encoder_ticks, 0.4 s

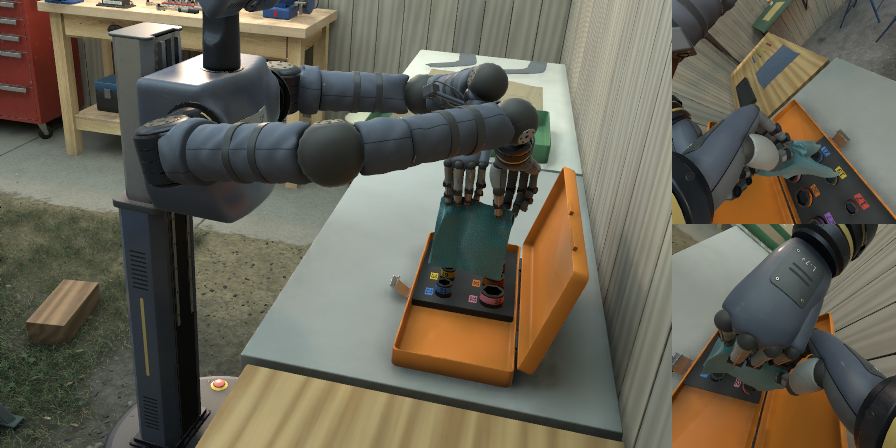R joints 105 19 -98 66 129 -64 -44, 598 7 213, 0 0 -100, 7 100 0, 0, tips 13 36 124, 21 50 125, 5 52 126, -13 47 122, -27 49 109. L joints 87 27 -69 89 107 -78 -32, 512 13 215, 0 -1 -100, 7 100 -1, 0, tips 14 -36 124, 21 -50 126, 3 -49 126, -13 -47 122, -28 -49 109. Torso joints 611. Base. Camera 667 -1181 726, -27 86 -44, 94 32 5
3238,2260,932,2802,3513,1318,1547,0,13,36,124,21,50,125,5,52,126,-13,47,122,-27,49,109,3040,2360,1268,3057,3264,1157,1682,0,14,-36,124,21,-50,126,3,-49,126,-13,-47,122,-28,-49,109,611,0,0,2048

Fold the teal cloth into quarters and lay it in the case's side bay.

3174,2254,967,2752,3524,1272,1414,0,19,68,109,19,31,116,4,41,120,-13,47,122,-27,50,109,3015,2353,1235,3093,3183,1231,1790,0,19,-68,109,19,-31,117,5,-39,121,-13,-47,121,-28,-49,109,611,0,0,2048
